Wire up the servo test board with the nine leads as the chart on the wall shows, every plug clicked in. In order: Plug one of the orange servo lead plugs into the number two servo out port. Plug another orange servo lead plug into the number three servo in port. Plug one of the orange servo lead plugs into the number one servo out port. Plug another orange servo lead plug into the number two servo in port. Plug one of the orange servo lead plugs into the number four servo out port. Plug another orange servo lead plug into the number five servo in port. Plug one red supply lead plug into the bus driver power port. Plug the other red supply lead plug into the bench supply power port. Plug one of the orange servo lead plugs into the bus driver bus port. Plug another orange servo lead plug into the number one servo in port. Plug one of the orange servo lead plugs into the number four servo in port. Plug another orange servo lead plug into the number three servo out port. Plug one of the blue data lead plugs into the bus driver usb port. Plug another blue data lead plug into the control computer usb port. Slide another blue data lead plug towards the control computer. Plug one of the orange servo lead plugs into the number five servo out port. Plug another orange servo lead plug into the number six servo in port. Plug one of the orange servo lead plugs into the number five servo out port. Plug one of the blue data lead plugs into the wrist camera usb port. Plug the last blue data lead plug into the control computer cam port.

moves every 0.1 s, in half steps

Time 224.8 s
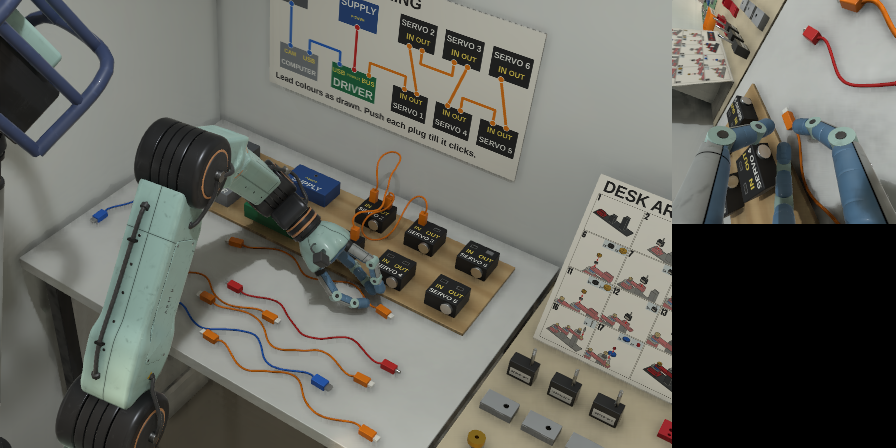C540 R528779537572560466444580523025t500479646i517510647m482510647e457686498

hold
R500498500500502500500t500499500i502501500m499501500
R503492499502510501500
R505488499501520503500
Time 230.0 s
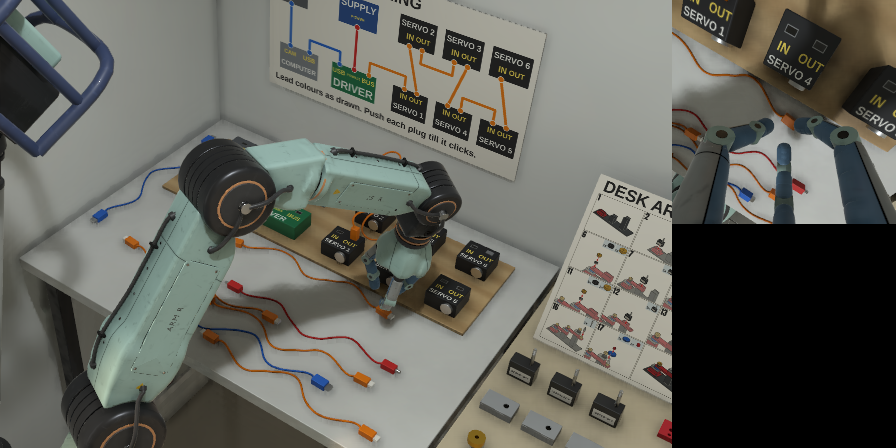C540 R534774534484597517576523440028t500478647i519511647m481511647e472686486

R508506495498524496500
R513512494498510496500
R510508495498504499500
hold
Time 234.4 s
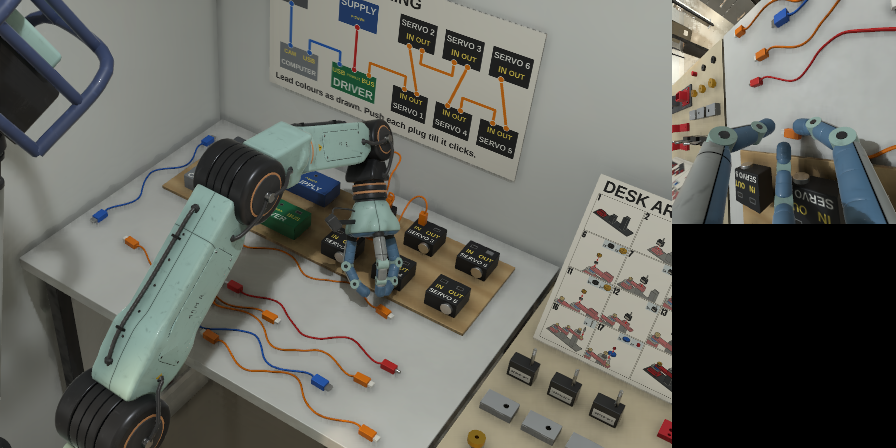C540 R530775536513574434482568572025t500480647i517510647m482510647e474703511

R493502503492462498500
R495502501494462499500
R495502501494462499500
R496502500493462496500
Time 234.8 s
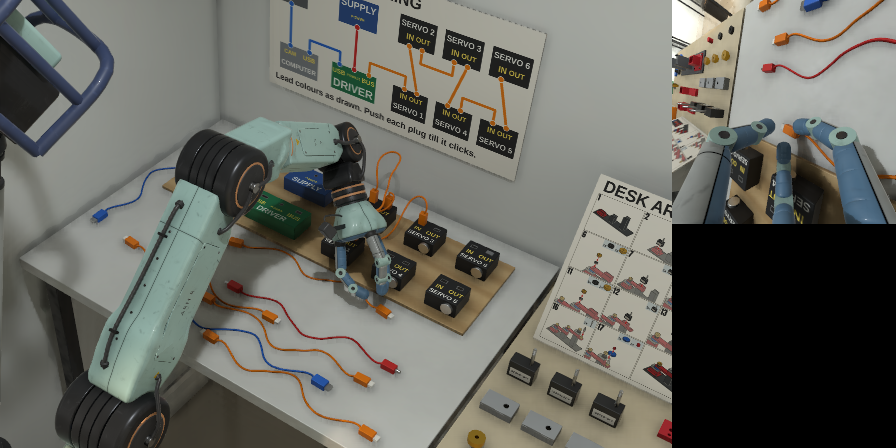C540 R530775536533570437464572560025t500480647i517510647m482510647e468698509

R496502500494464494500
R495500501496464495500
R495502501496462495500
R494502499494462494500
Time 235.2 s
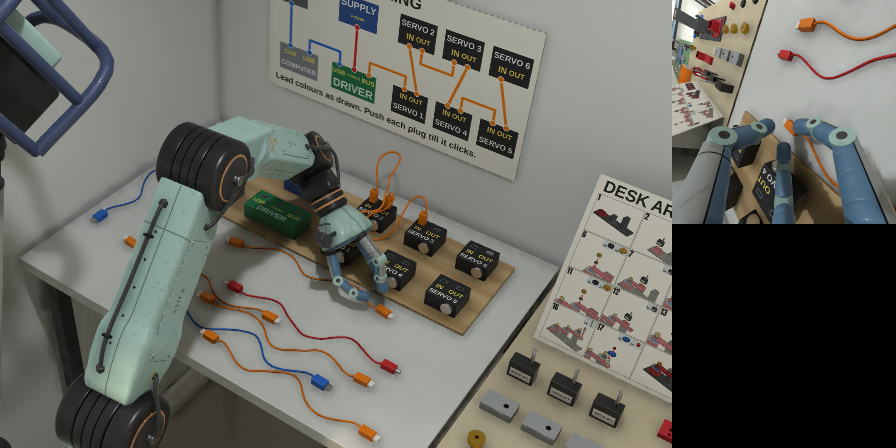C540 R529776537553566446452575545025t500480647i518510647m482510647e463692505

R494502499494464494500
R496502500496462495500
R496502500497462493500
R496504500497466493500
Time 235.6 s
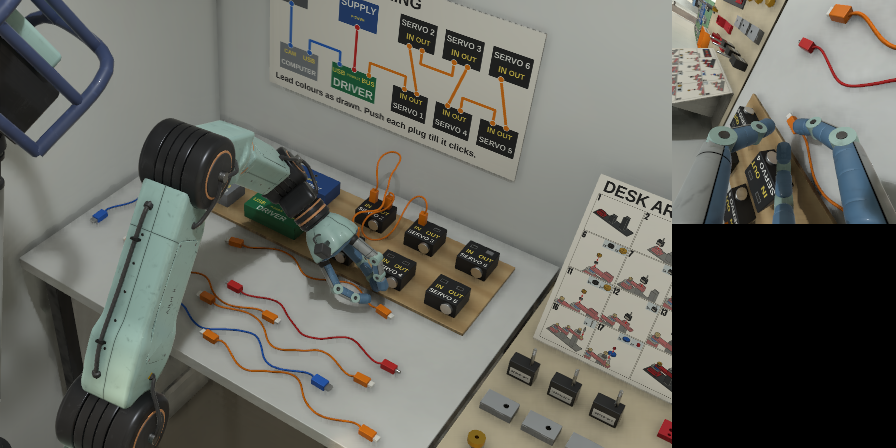C540 R529776537569561461446579528025t500480647i518510647m482510647e458687499

R493514500498476496500
R495520501498488499500
R496514502500496500500
hold
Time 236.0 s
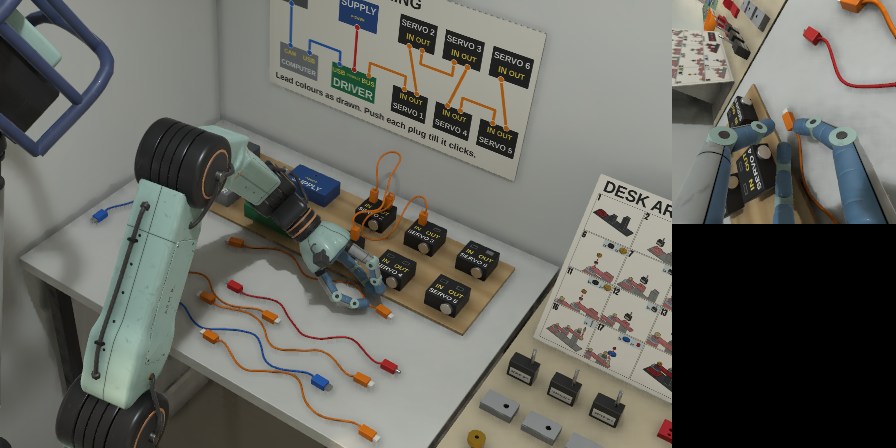C540 R528779537573560466445580523025t500480647i518510647m482510647e457686498

hold
hold
R503492499502510501500t500498500i502501500m499501500
R503484499502522504500
R504488500503530507500
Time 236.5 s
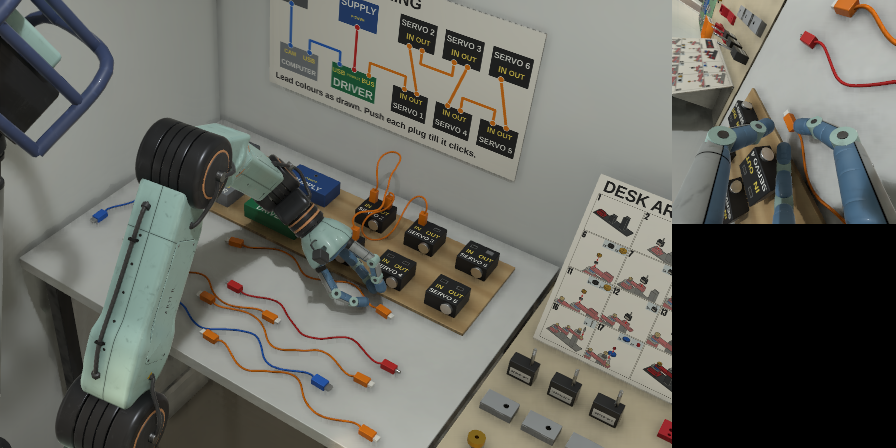C540 R528777537569561461446579528027t500478647i519511647m482511647e457686499

R503494502503536507500
R503498502503538507500
R504498500504538505500
R505496499504538505500
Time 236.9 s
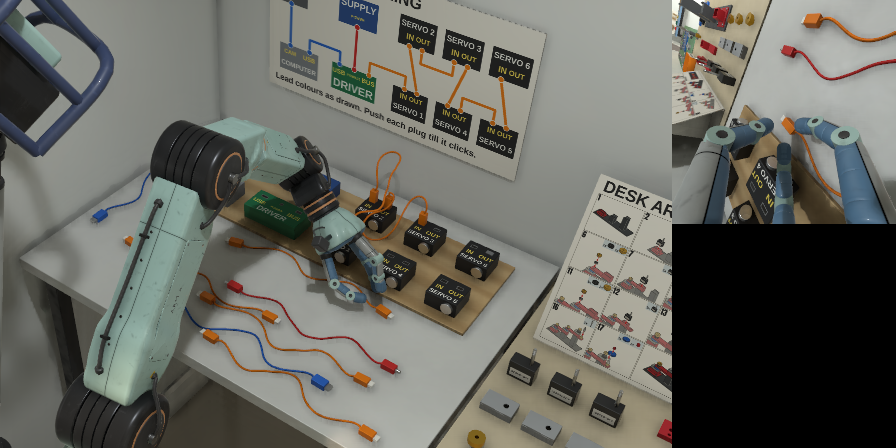C540 R528776537553565446452576544028t500478647i519511647m481511647e461691504

R506496501504538505500
R504498500506536506500
R505498499507536504500
R505498499505536503500
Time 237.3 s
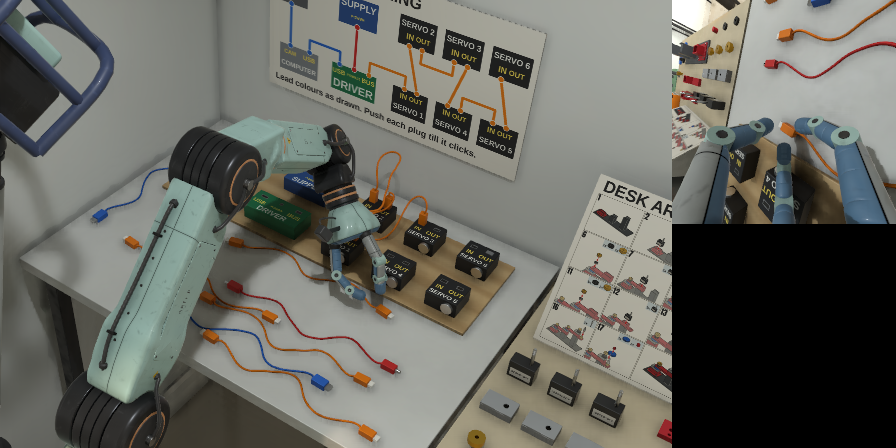C540 R529776536534570437463572560028t500478647i519511647m481511647e467696509

R507500500505538503500
R507498500508538502500
R505496499508538502500
R504498498506538501500
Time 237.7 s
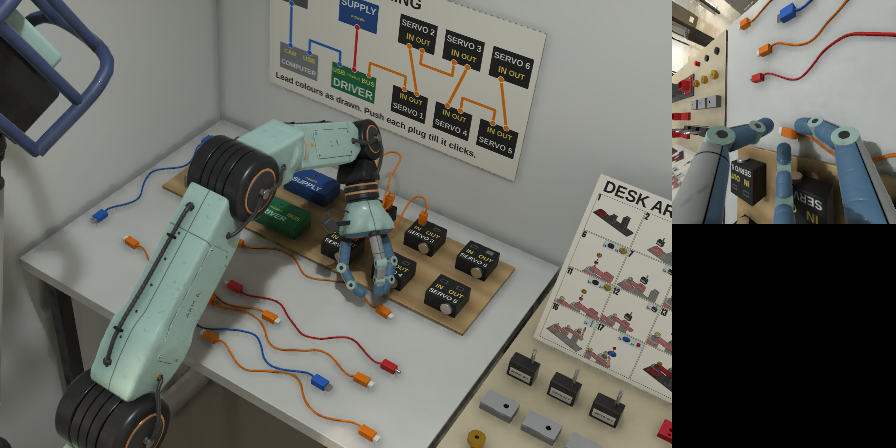C540 R529775536514574434481567571028t500478647i519511647m481511647e473702511

R505500499506536501500
R505498499506536501500
R507498497507538500500
R505498496507538500500
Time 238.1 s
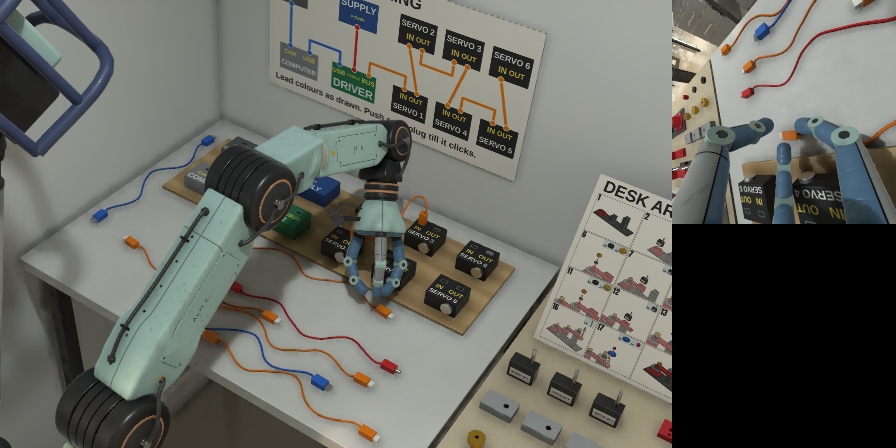C540 R530775536496577437501564577028t500478647i519511647m481511647e478706512

R505498496507538500500
R505498499508536498500
R505498499508536498500
R505498496508538498500
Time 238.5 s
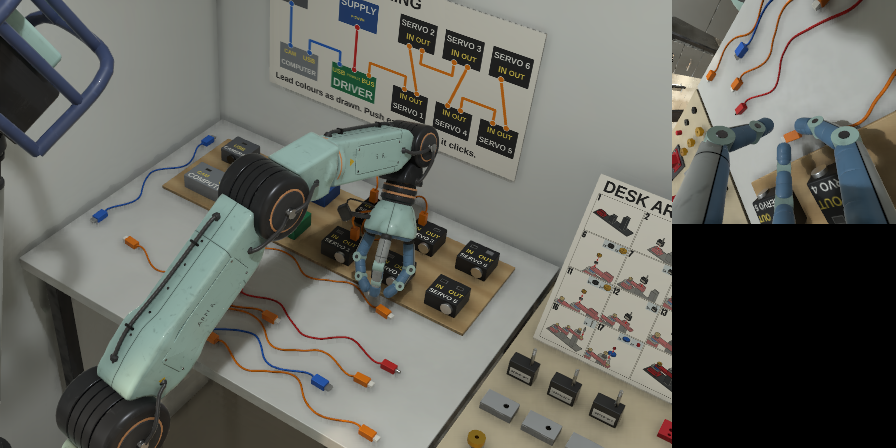C540 R530774536480581445524559577028t500478647i519511647m481511647e483708510

R505498496508538498500
R505498496507536497500
R505500496507536497500
R504500498507538497500
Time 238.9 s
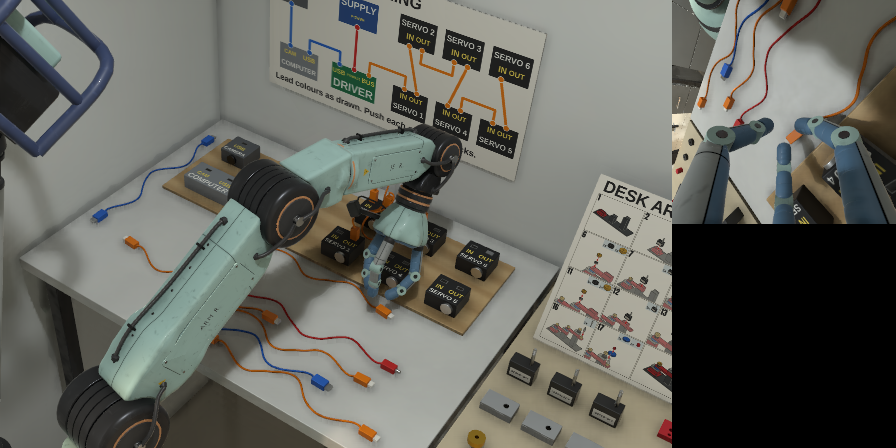C540 R531774535468584457546554571028t500478647i519511647m481511647e487708507

R504498498505538496500
R502498497506536494500
R503498495506536494500
R505498496506538494500
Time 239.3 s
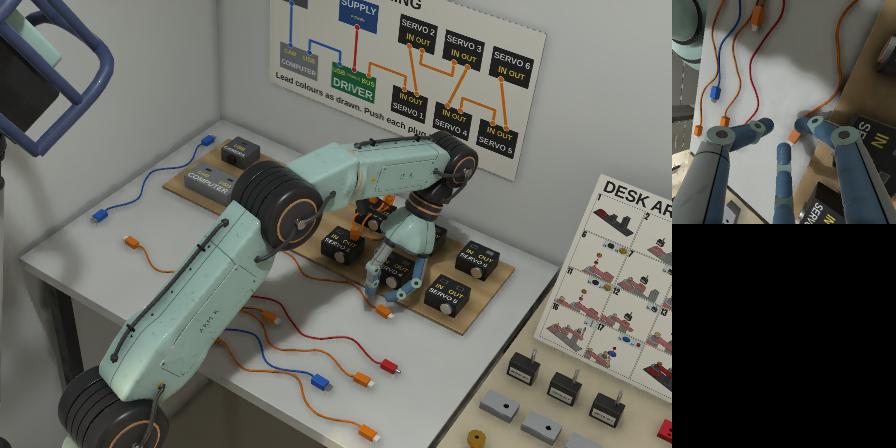C540 R532774535461587470566549557028t500478647i519511647m481511647e488706503

R504498498506538494500
R502498497504538493500
R502498497504538493500
R505498496504536493500
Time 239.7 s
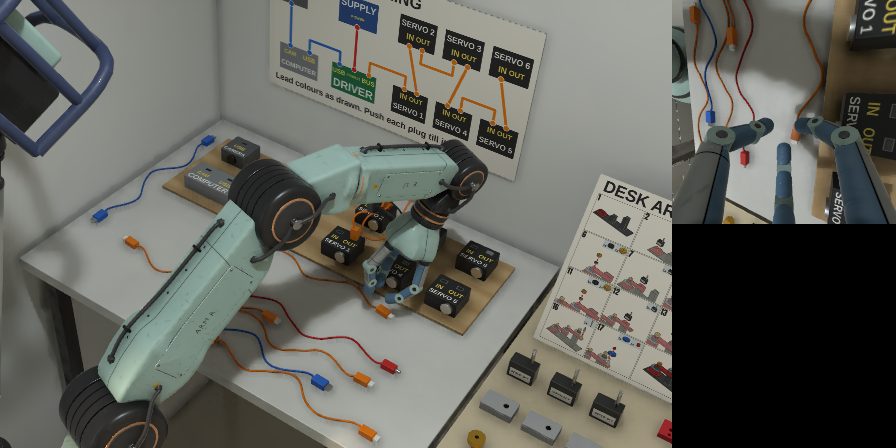C540 R532774535459590485582544537028t500478647i519511647m481511647e487702498

R505498496502536492500
R502498497501536494500
R502498497501536494500
R502500497501538491500
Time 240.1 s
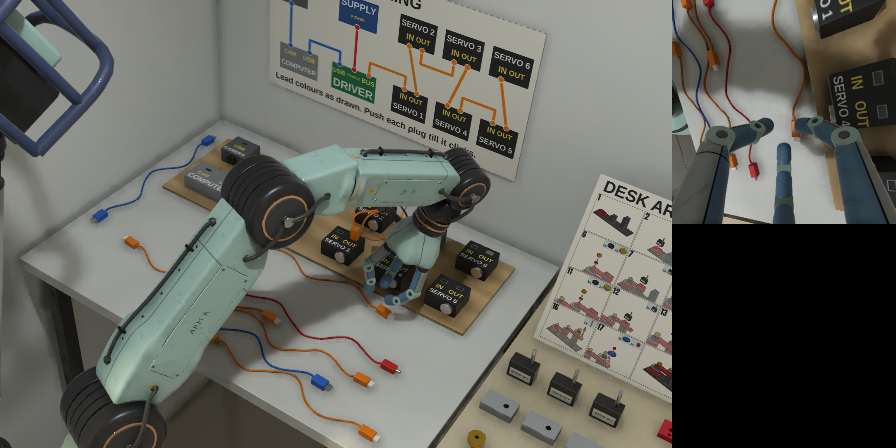C540 R533774534461592498591539514028t500478647i519511647m481511647e485697494

R502498497501538491500
R502498497500536493500
R502500497500536493500
R502500497498536492500
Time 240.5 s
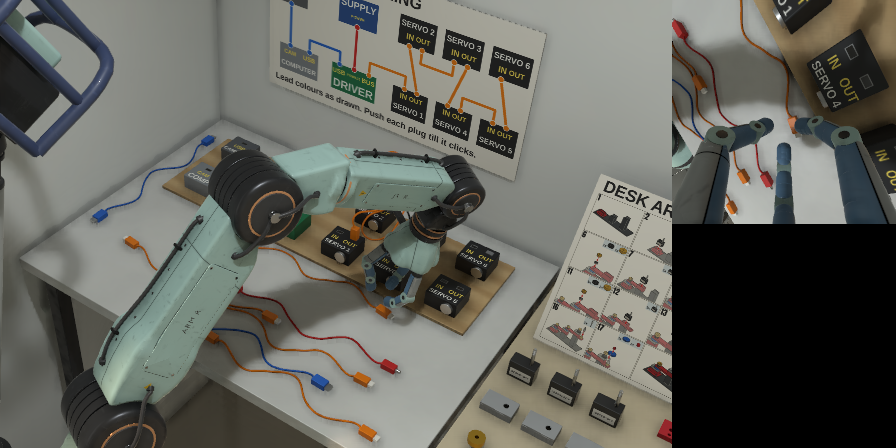C540 R534774534467594508593534487028t500478647i519511647m481511647e480692490

R502498497498538492500
R501498498498538492500
R501500498498536492500
R501500498497536493500
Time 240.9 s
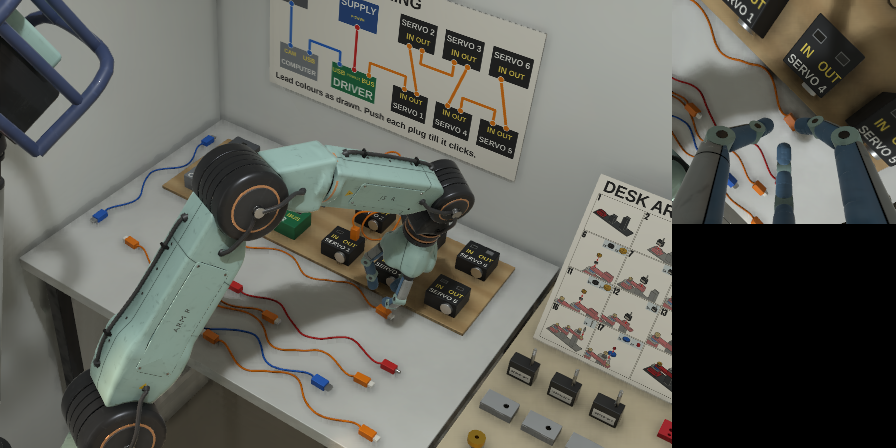C540 R534773534476596514588528461028t500478647i519511647m481511647e476688488

R501500498495536492500
R501500498495536492500
R502500497495536492500
R508508495498524496500
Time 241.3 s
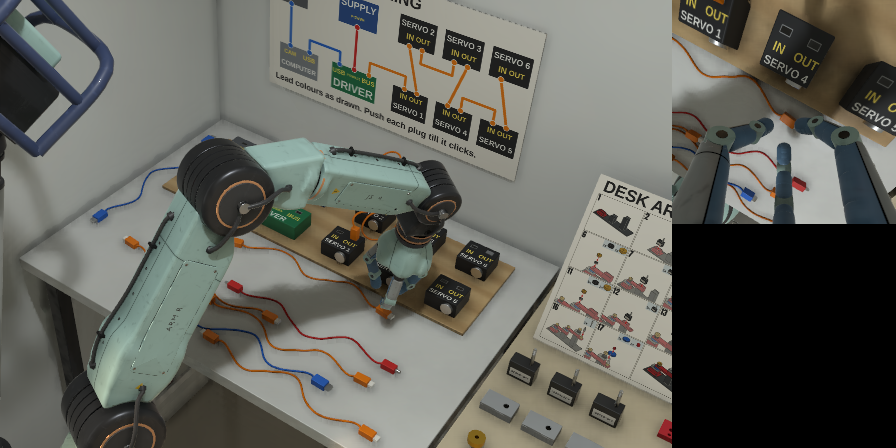C540 R535774533485597517575522437028t500478647i519511647m481511647e471685486

R510516495498512499500
hold
R503504499
hold
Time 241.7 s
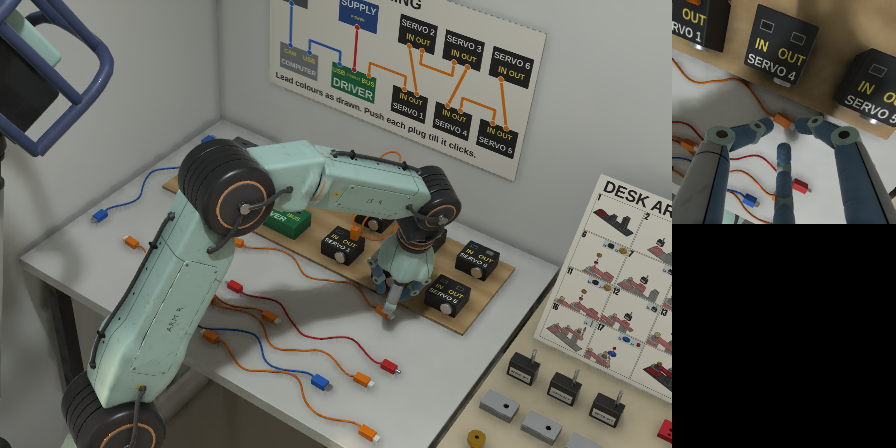C540 R536776533487598517571521433028t500478647i519511647m481511647e472686486

hold
R496494502502490501500t500503499i497498499m503498499
R493488503503478502500t500507498i493496497m508496497
R493490503504470505500t500503499i497498499m503498499
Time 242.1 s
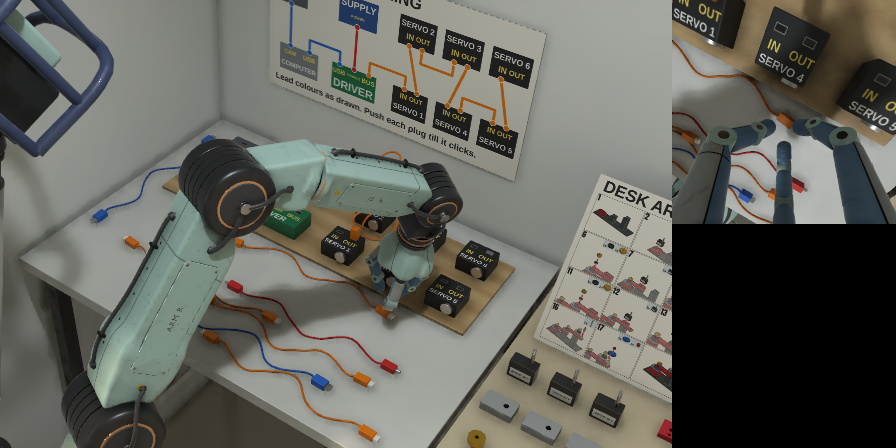C540 R535774533484597517578523442019t500482646i515509645m485509645e472686486

R496496502505464508500t500499501i501500501m498501501
R499498502505462508500t500497501
R501500503503464507500
R499500502502464508500
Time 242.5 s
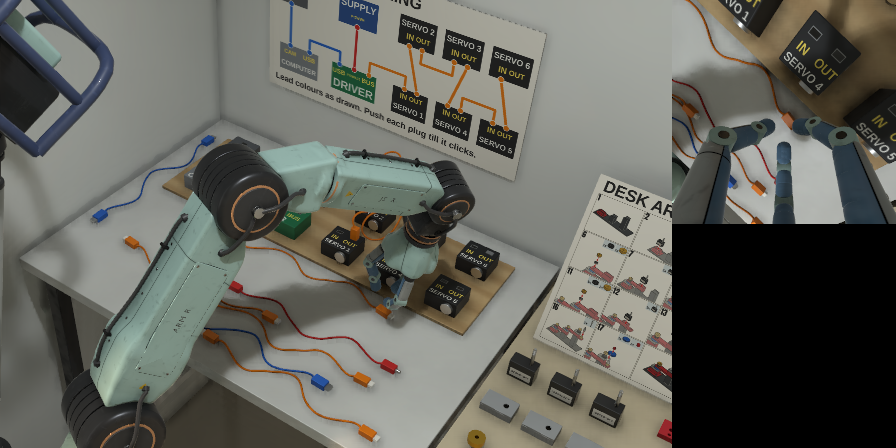C540 R535774533475596513589529466025t500480647i517510647m482510647e476689488

R499500502502462508500
R499500502502462508500
R498500503502462508500
R498502503502464508500
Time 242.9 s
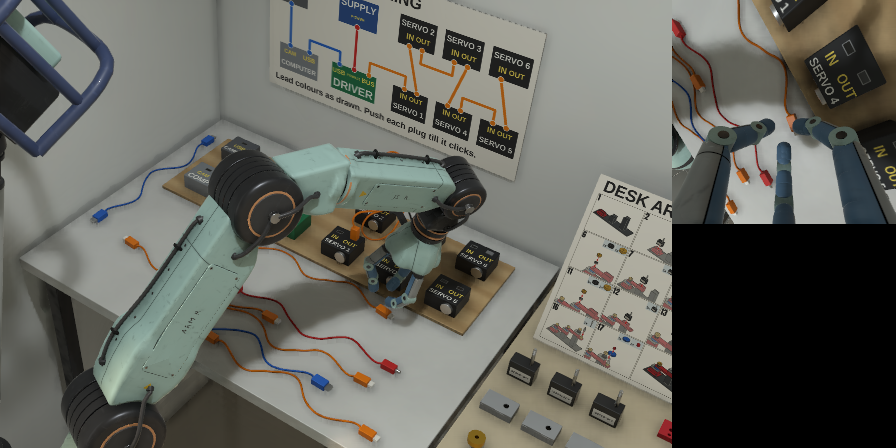C540 R534774534466594506594534493025t500480647i518510647m482510647e481693491

R498502503500464507500
R498500503500464507500
R498500503499462509500
R498500503498462508500
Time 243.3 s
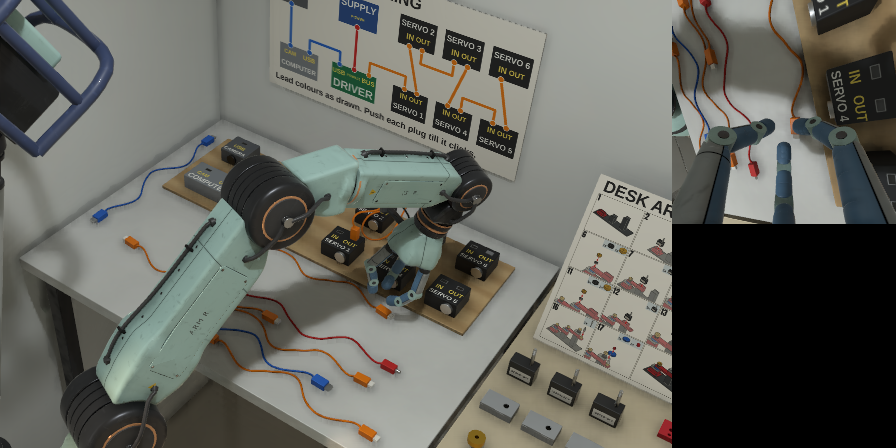C540 R534774534460592495590540519025t500480647i518510647m482510647e485698494

R498502503498464508500
R496502502498464508500
R496502502498464508500
R497502505496462507500
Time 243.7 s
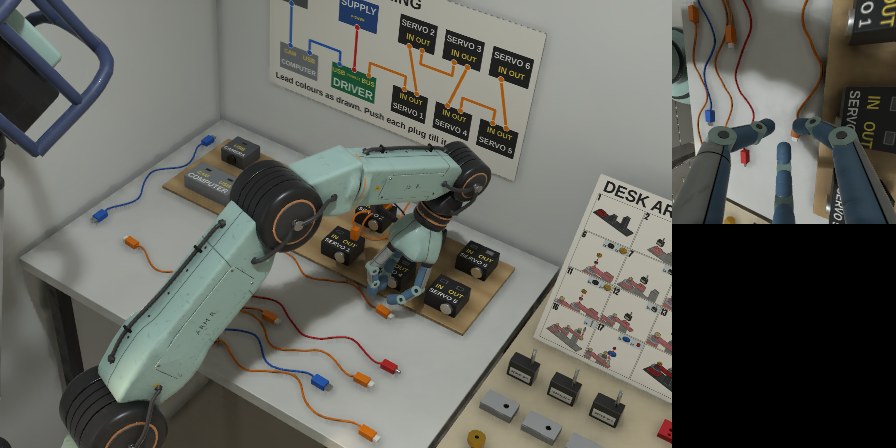C540 R533774534458589483579545541025t500480647i518510647m482510647e488702498

R497500505496462507500
R496502502496462507500
R496502502496464507500
R495502504494462506500
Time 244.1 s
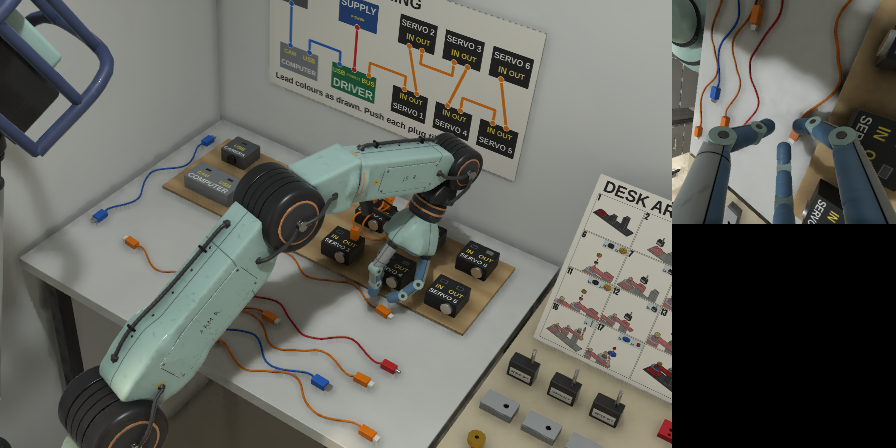C540 R532774535461586468562550560025t500480647i518510647m482510647e488706503

R495500504494462506500
R496500502495464504500
R496502502493464503500
R495502504493462503500
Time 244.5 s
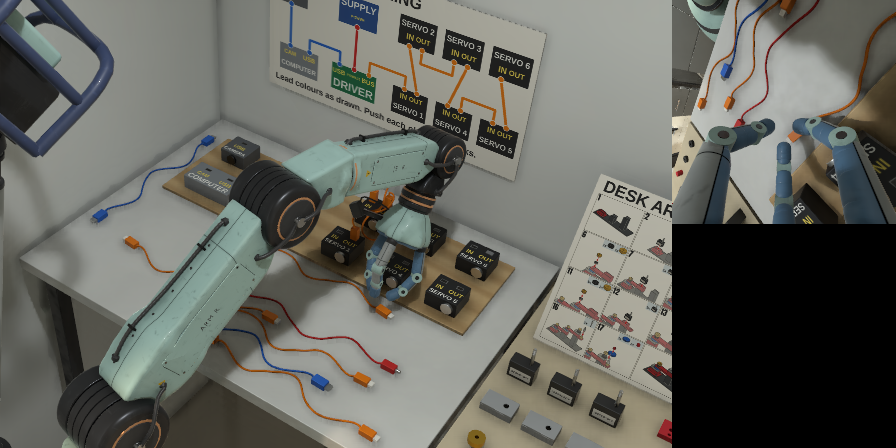C540 R532774535469584455542555572025t500480647i518510647m482510647e487709507

R497502505493462503500
R496502502492462502500
R495502504492464502500
R495500504492464502500
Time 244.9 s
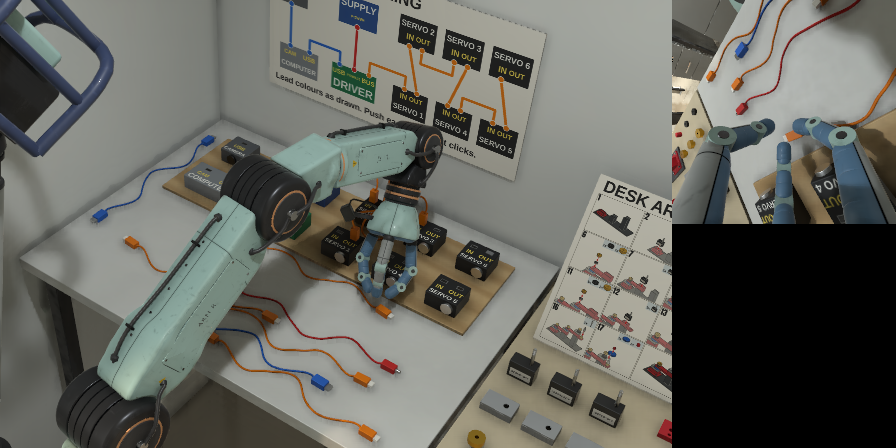C540 R531774535482580443520559578025t500480647i518510647m482510647e483709510

R495502501492464502500
R493502503493462500500
R496500502493462500500
R495500501493462500500
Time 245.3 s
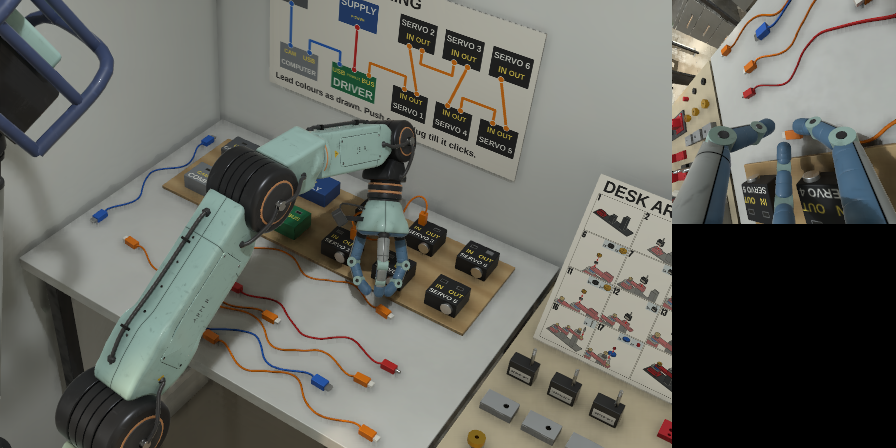C540 R531774535499577436497564577025t500480647i518510647m482510647e479706511

R493502503493464500500
R493502503494464499500
R495502501492462498500
R495502501492462498500
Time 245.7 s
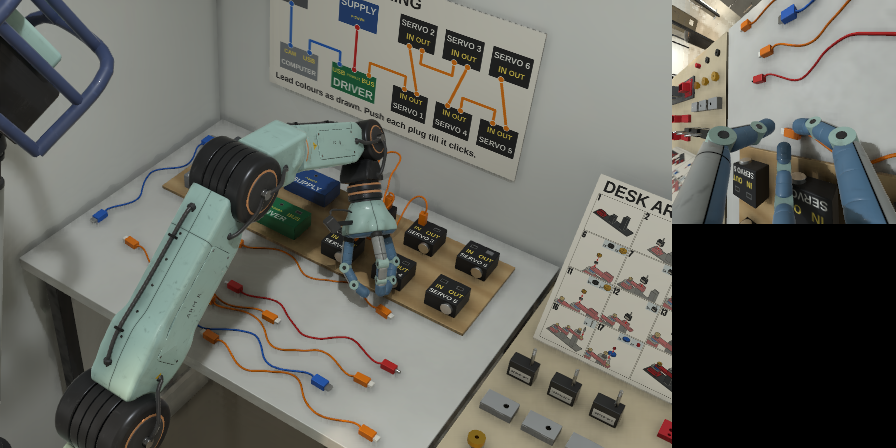C540 R530775536518573434477569569025t500480647i518510647m482510647e473701511

R495502501493464496500
R495502501495464497500
R495502501495462497500
R495502501493462496500
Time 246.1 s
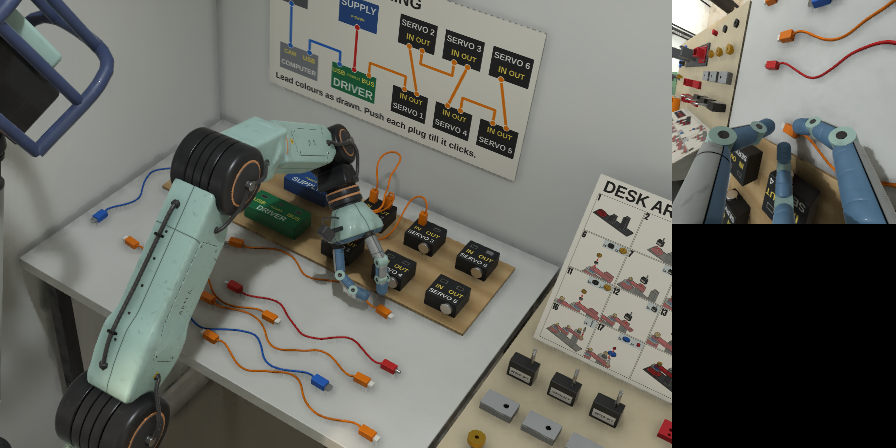C540 R530775536538569438461572557025t500480647i518510647m482510647e467696508

R495502501493462496500
R496502500496464495500
R496502500496464495500
R494502499494464494500
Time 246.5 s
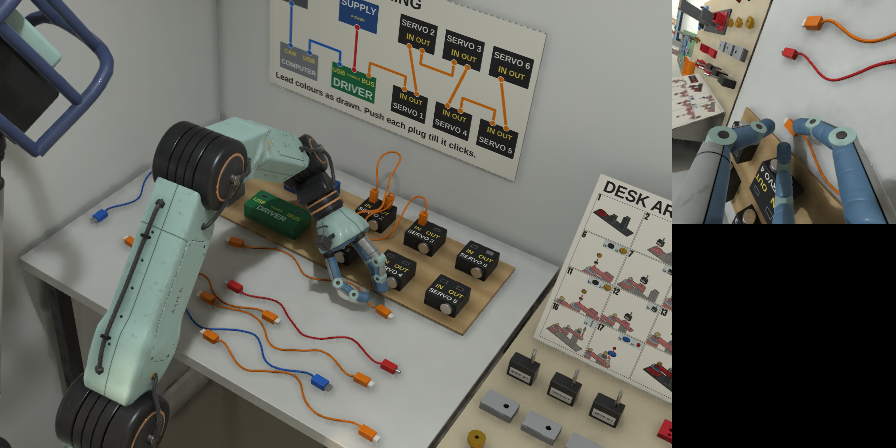C540 R529776536556565448450576541025t500480647i518510647m482510647e462691504

R494502499495462492500
R496502500497462493500
R496504500499464495500
R495512501498476496500
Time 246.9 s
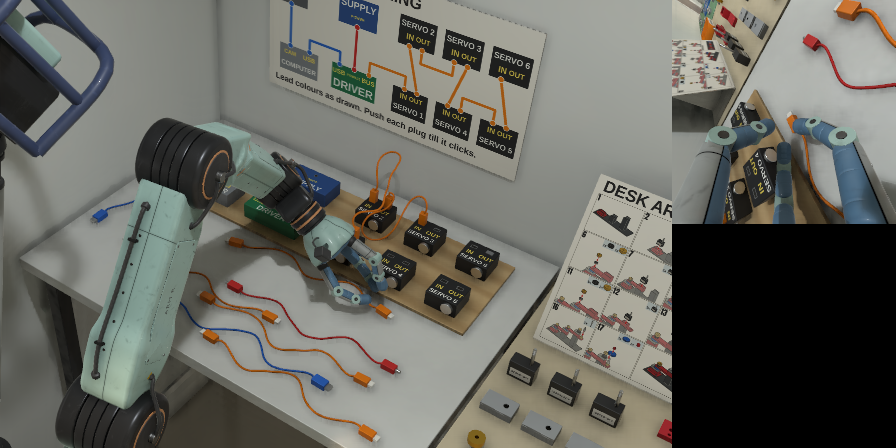C540 R528777537571560464445580525025t500480647i518510647m482510647e457686498

R495518501498488499500
R496516502500496500500
hold
hold
hold
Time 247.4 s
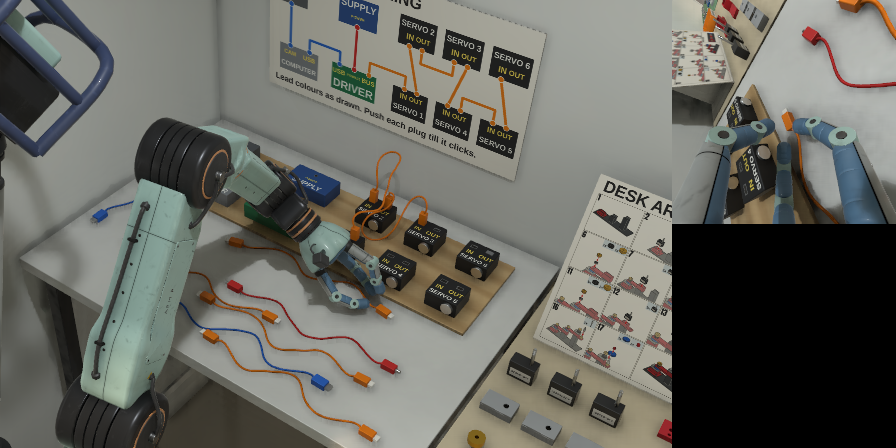C540 R528779537572560466445580523025t500480647i518510647m482510647e457686498

R508502495506500513500t500498500i501501500m499501500
R516502493511500528500
R520502491512500533500t500499500i501501500
R519504493514500534500
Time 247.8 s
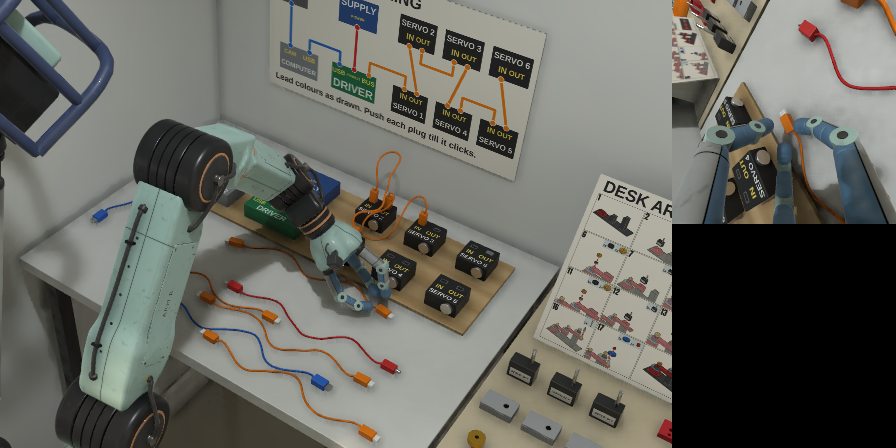C540 R530780536562573470433569528028t500478647i518511647m481511647e458684494

R519504493515500533500
R519504493513502532500
R519504493513502532500
R519504493513500532500
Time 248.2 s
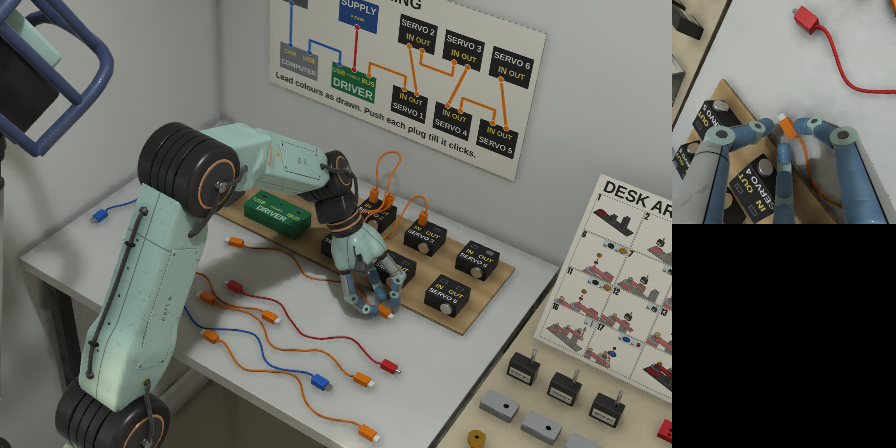C540 R534781535542588478419547535028t500478647i519511647m481511647e460683491

R520504491515500533500
R517506492513500532500
R510512495507500519500
R503516499
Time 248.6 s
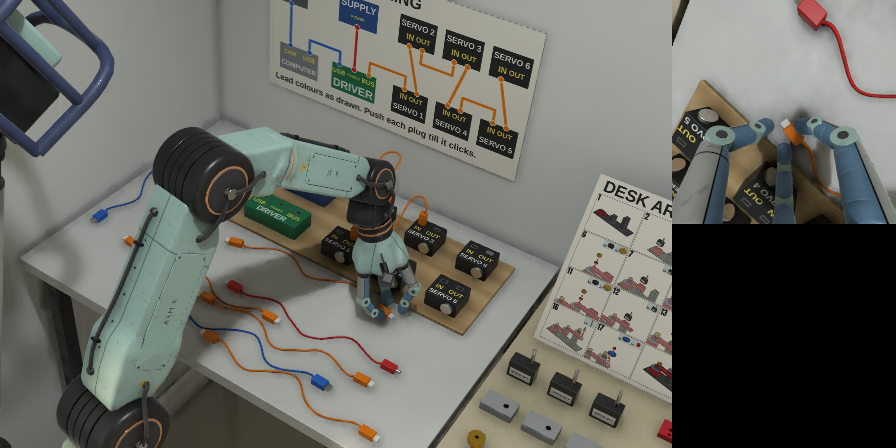C540 R536783533523596487411527538028t500478647i519511647m481511647e465684490

R500514500
R498510499
Rm499501501
R501508498
R501508498m498502501
Rm498503502
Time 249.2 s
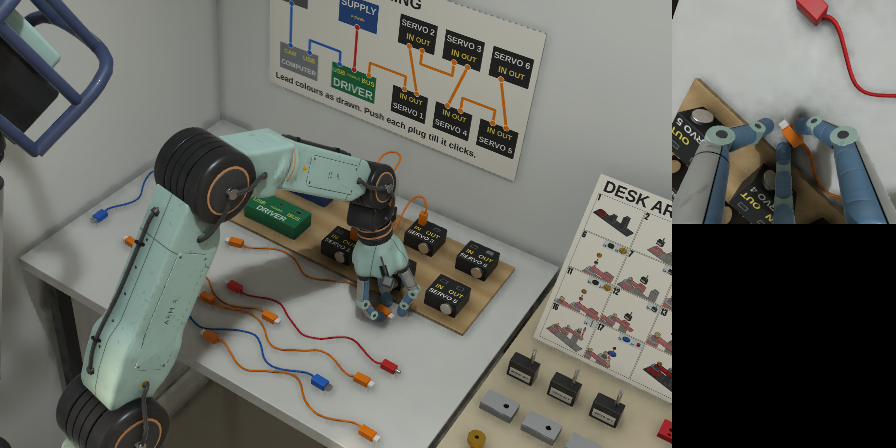C540 R536784534523596487411526538026t500478647i519510646m482510646e465685490

Ri492496501m508496501
Ri491496500
Ri493497500m506498501
Ri499501501m500502502
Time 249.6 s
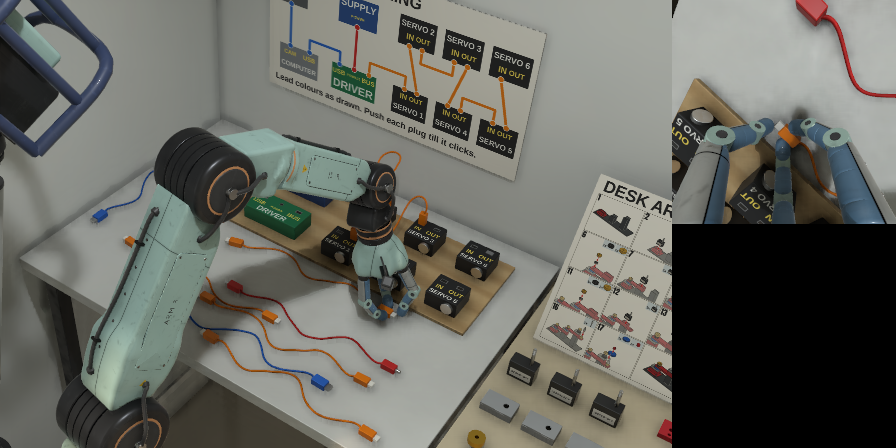C540 R536784534523596487411526538018t500478647i514506647m487506647e465685490

Ri501502501m498503502
Rm497504502
Ri502503502m496504503
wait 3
R496508479499510502500
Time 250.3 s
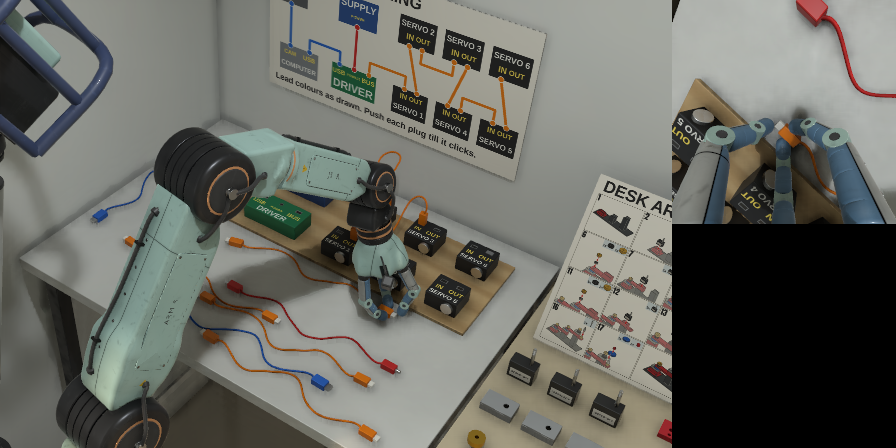C540 R536784533523596487412526538019t500478647i515507648m486506647e465685490

R491508462499522502500
R488506451498526499500i501502501
R487506452498524499500i499499501
R491506469497516501500i496498500m500504501
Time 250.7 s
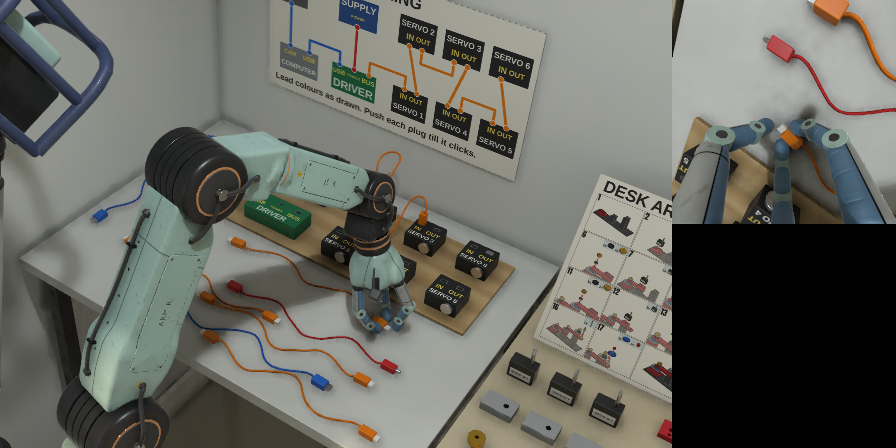C540 R534784524521596484419526553021t500478647i514508649m484506648e463682487

Ri495497500
R499508497497502501500m501504501
Ri495498499m499504501
Ri496499499m499503501
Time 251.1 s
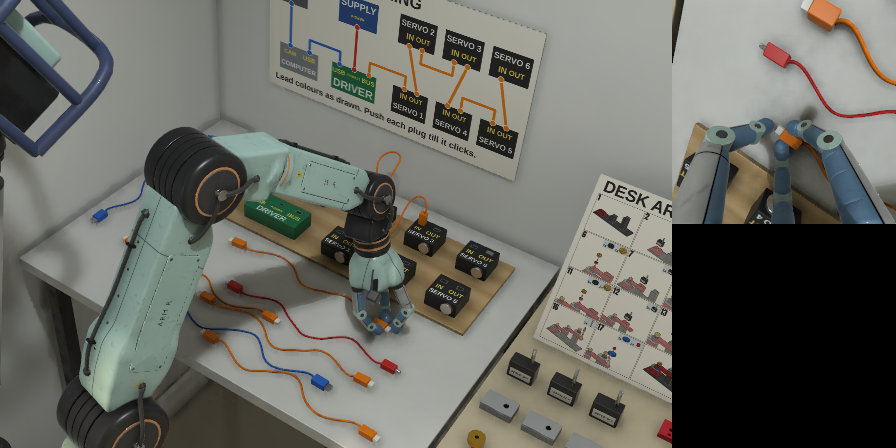C540 R534784524520596483420526554019t500478647i511505649m483506648e462682487

Ri499500500m500501501
Rt500499500i502501500m499500500
Rt500497500i504502500m498502500
Ri504503500m497502500
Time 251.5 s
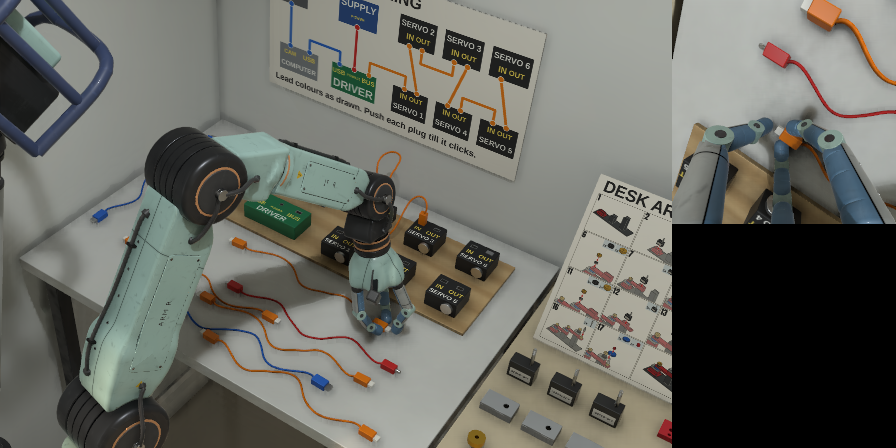C540 R534784524520596483420526554021t500476647i512505648m483506647e462682487

Rt500502500
Ri504503501m497502501
Ri504503501m496503501
Ri504503501m496503502
Rt500501500i504504502
Ri504504502m495504503
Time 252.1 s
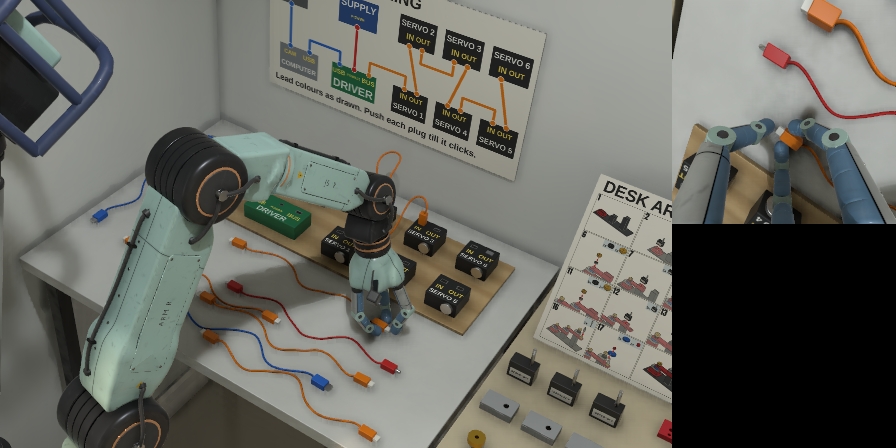C540 R534784524520596483420526554021t500480647i514507648m482507647e463682487

Ri504504502
Rm494504503
Ri505504502
Rm494505503
Rm493505503
R500506500
Rm492506503
Ri504504502
hold
Ri504504503m491506503
hold
Rm491506503
Rm492506503
Ri505503502
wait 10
Ri505504501
hold
Rm493506504
hold
hold
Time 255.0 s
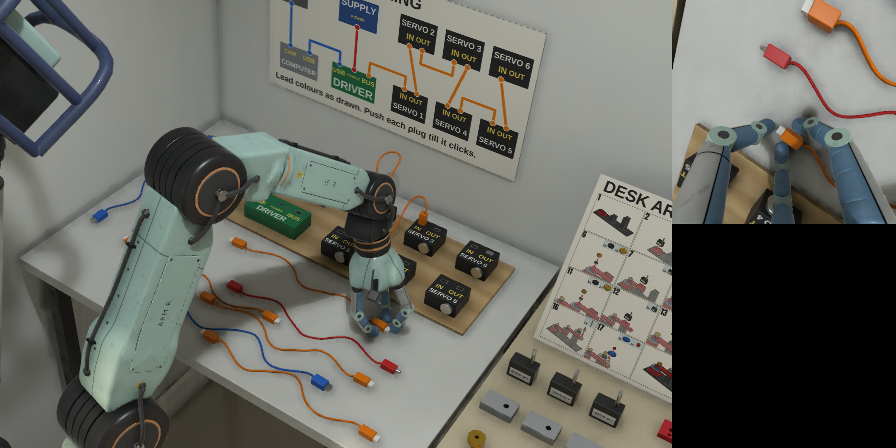C540 R534784524520596483420526554025t500480647i518510649m480508648e462682487

Ri502502501
Ri502501501
Ri501501501
Ri500500501m492507503
hold
Ri500500501
hold
Ri499500500m493507502
Ri499500500
Ri499499500
hold
R500508500
hold
R500506500
R500504500
R500498500i500501500m494507503
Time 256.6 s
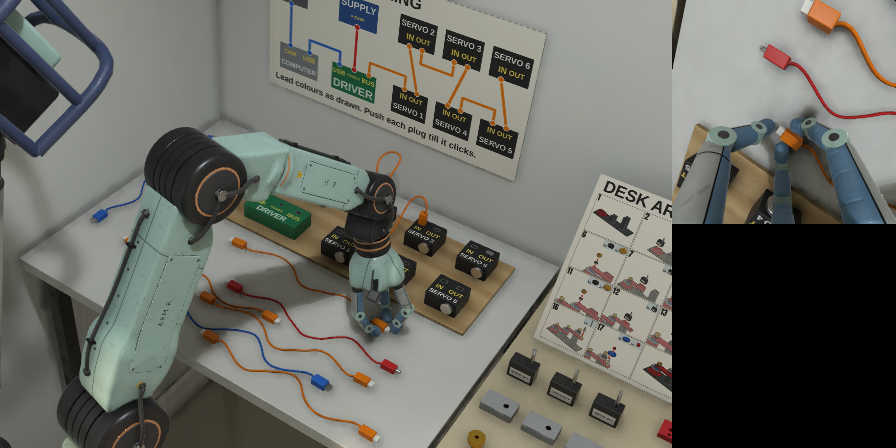C540 R534784523520596483420526554024t500480647i515508649m479509648e462682487

R499490502
R496486507493506493500i500500499
R491486511484512483500i502501499m499501499
R489488514479514478500i505503498m505496497
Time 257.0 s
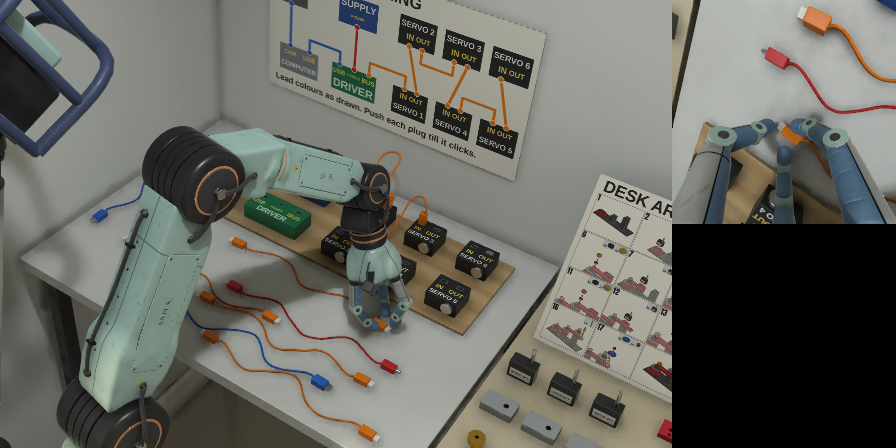C540 R533781524524594477424533556029t500480647i515508648m474515651e461682487

R489488514479514478500i503502498m507496496
R489488514479514478500
R490486513479516478500m504498499
R489488514478516479500
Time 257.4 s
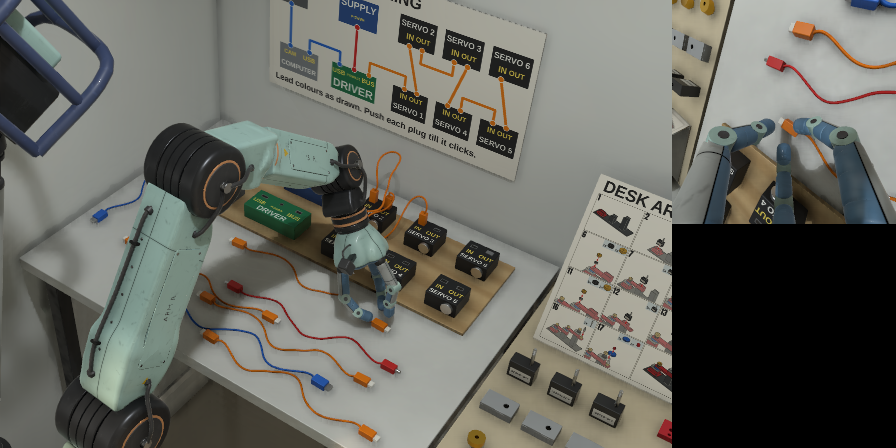C540 R531778527535584459438554557027t500480647i518510647m481511647e462685493

R489488514479514480500m502499500
R489488514480514479500
R490488513479514478500i499500500
R492488514479514478500
